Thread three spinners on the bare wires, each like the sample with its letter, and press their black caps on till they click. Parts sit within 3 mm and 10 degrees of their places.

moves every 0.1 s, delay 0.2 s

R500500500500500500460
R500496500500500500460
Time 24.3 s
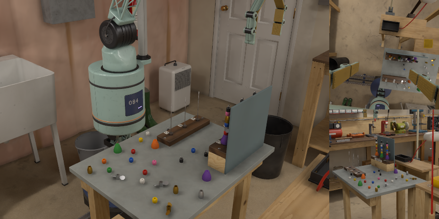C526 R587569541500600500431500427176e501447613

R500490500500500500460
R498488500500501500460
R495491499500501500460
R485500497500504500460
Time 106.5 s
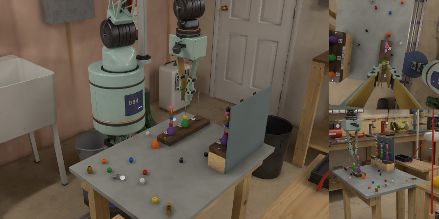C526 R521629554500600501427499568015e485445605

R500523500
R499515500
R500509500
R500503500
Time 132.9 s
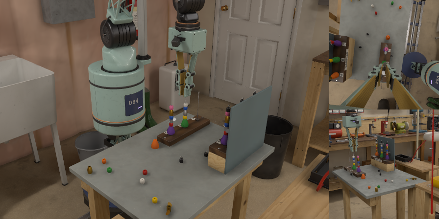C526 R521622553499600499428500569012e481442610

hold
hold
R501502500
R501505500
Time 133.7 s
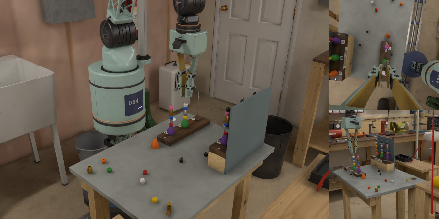C526 R522624554500600500428500569012e482443609

R500512500
R500507500500499500500
R500503500
R500501500
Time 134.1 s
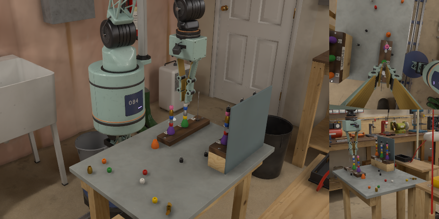C526 R522629554500600500428500569012e485445605

hold
hold
R500500500500500500532
hold
hold
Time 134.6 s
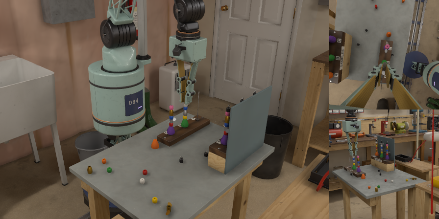C526 R522630554500600500427500568012e485445604

hold
hold
hold
hold
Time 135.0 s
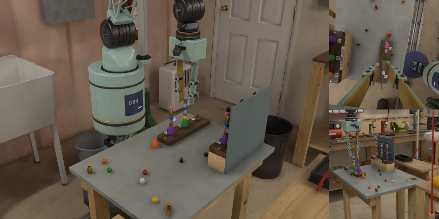C526 R522630554500600500427500568044e485445604

hold
R500494500
R500487500
R499481499
R497480496
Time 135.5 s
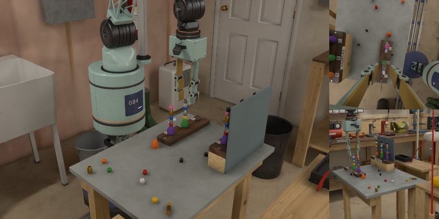C526 R522628554500600500427500568045e485445605

R487483487
R477489477
R469498468
R466506464
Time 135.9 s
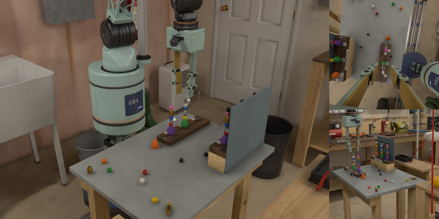C526 R518620550500600500427500568045e479442610

R465516464
R467524466
R471532470
R475539475
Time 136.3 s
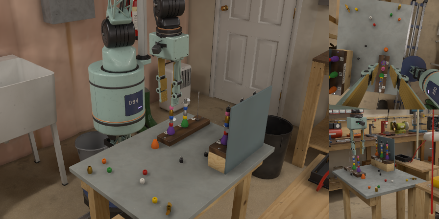C526 R503624535501600501427500568045e473444600

R482542482
R488542488
R493536494
R496529498
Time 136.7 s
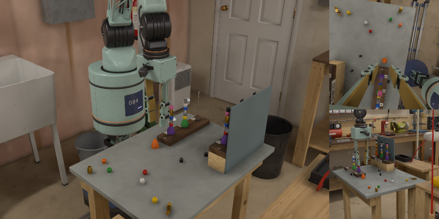C526 R493641525501600502427499568045e472453582

R499519500
R500512500
R500505500
hold
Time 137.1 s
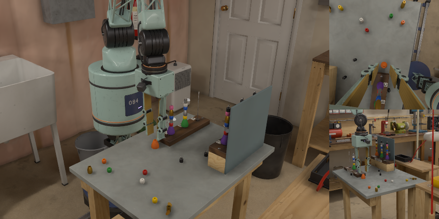C526 R492652524500600501427500568045e475460571

hold
R500506500
R500513500
R500519500
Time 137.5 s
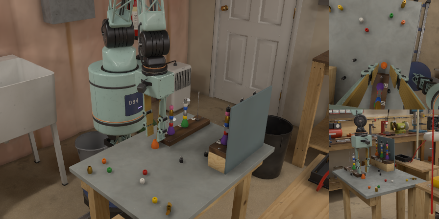C526 R492653524500600500427500568045e475461571

R500520500
R500516500
R500510500
hold
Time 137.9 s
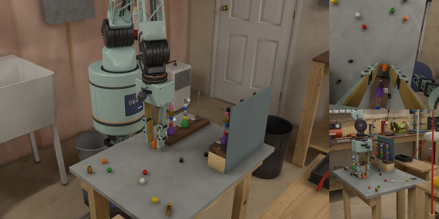C526 R492661524500600500427500568045e477466565

hold
R500500500
hold
R500500500500500500481
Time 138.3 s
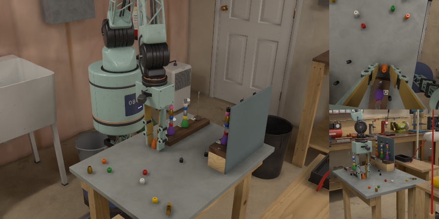C526 R492663524500600500427500568045e478468563

hold
hold
hold
hold
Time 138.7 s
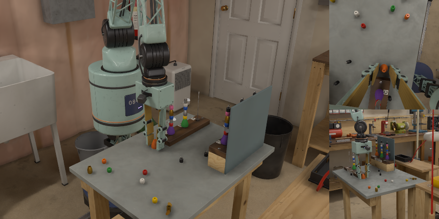C526 R492663524500600500427500568036e478468563

hold
R500500500500500500497
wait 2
R500494500
R501486500
R501473501
R502462502
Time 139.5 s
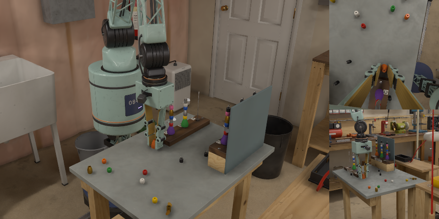C526 R492662524500600500427500568028e478467564

R503453504
R506450506
R509450509
R513451513
